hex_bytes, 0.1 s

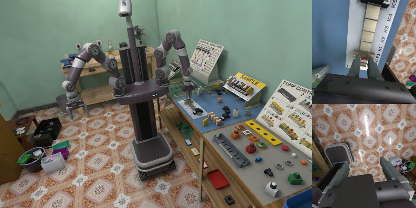R -590 636 1012, 0 100 0, -95 0 -32, 94. L 192 718 1277, 0 100 -1, -95 0 -30, 24. Base. Camera 776, -5 51 86, 99 10 0

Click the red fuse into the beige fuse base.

7FB8038008008008000007F27FE824800800800BF3800800800
